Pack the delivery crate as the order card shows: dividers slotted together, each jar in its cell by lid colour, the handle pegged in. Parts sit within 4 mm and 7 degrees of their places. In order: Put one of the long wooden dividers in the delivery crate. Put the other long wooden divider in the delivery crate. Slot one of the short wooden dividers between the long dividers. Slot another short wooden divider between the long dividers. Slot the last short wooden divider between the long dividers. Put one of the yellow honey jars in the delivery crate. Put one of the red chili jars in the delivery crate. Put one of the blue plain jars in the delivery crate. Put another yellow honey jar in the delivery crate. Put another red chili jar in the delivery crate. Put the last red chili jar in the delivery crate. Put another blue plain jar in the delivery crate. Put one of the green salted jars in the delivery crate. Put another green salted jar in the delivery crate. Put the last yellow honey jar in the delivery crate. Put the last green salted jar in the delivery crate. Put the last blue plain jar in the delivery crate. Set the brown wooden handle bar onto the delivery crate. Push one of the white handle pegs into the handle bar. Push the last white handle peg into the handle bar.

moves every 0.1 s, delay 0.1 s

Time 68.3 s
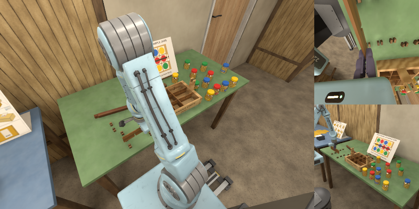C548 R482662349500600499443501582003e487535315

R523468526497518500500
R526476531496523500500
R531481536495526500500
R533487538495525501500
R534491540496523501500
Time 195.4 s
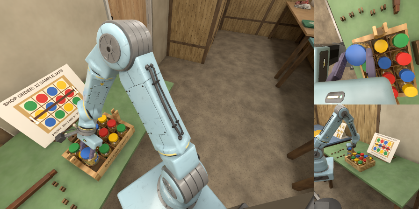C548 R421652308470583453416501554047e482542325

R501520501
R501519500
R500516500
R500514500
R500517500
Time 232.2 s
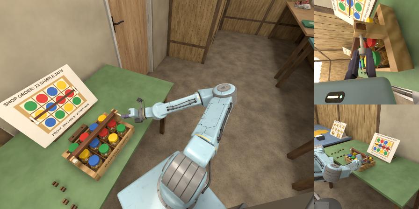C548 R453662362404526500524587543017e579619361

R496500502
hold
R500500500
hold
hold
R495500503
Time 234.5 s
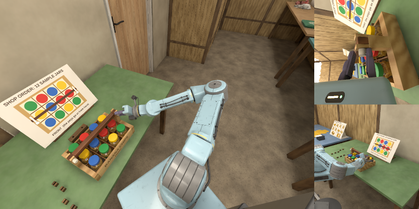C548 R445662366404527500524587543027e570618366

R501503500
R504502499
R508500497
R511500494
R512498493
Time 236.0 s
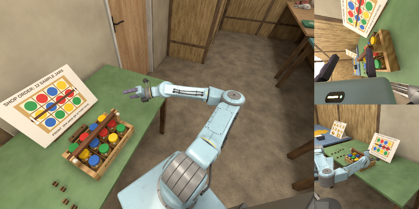C548 R462645386404527500524587543072e586625355

hold
hold
hold
hold
hold
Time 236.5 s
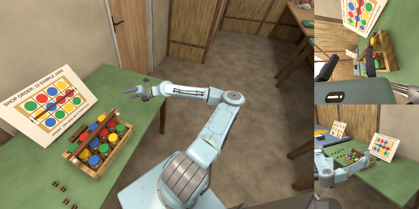C548 R462645386404527500524587543072e586625355

hold
hold
hold
hold
hold
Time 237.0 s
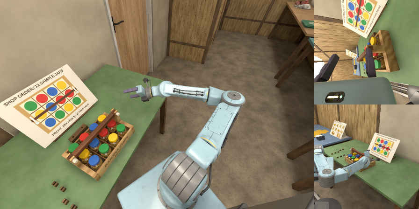C548 R461645386404527500524587543072e586625355

done
